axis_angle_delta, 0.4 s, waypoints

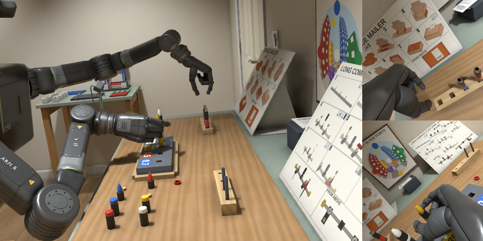R 502 41 111, 72 63 -28, 66 -75 0, 15, tips 15 26 124, 16 68 126, 6 44 75, -10 40 66, -21 39 59. L 644 356 139, 0 0 -100, -100 0 0, 13, tips 15 -27 125, 15 -67 125, 6 -43 74, -10 -40 66, -21 -39 60. Base. Camera 581 -996 371, -2 97 -24, 100 0 -10

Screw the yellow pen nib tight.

right position: -0.7 0.3 0.0; rotation: -0.01 0.00 1.00 31.7; gripper: 1.5; thumb: 0.0 0.0 0.0; index: 0.1 0.0 0.0; middle: 0.0 0.0 0.0; ring: 0.0 0.0 0.0; little: 0.0 0.0 -0.1
left position: 0.0 0.0 0.0; gripper: 1.3; thumb: 0.0 0.0 0.0; index: 0.0 0.0 0.0; middle: 0.0 0.0 0.0; ring: 0.0 0.0 0.0; little: 0.0 0.0 -0.1
